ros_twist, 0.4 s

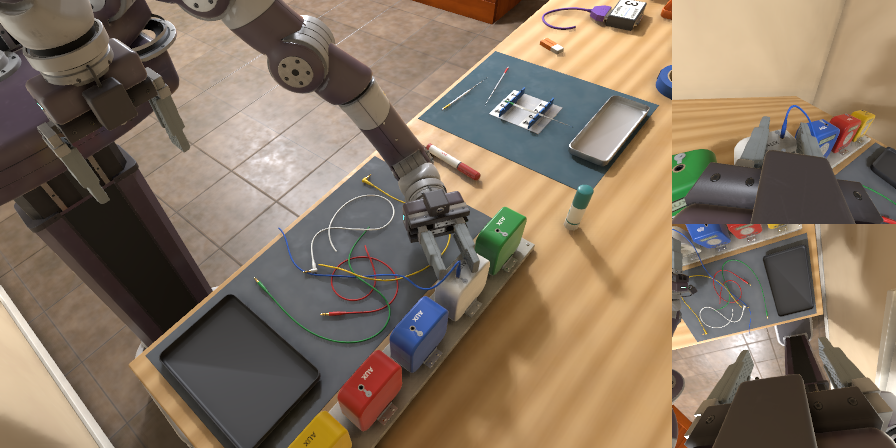R 347 50 379, 0 0 -100, 0 -100 0, 94. L 595 325 116, 84 -54 0, -54 -84 0, 40. Camera 809 -29 720, -52 37 -77, 69 72 -12

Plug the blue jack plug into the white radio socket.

right_twist: {linear: {x: 0.000, y: 0.000, z: 0.000}, angular: {x: 0.00, y: 0.00, z: 0.00}}
right_gripper: {position: 0.094}
left_twist: {linear: {x: -0.080, y: 0.054, z: 0.084}, angular: {x: 0.01, y: -0.02, z: 0.02}}
left_gripper: {position: 0.040}
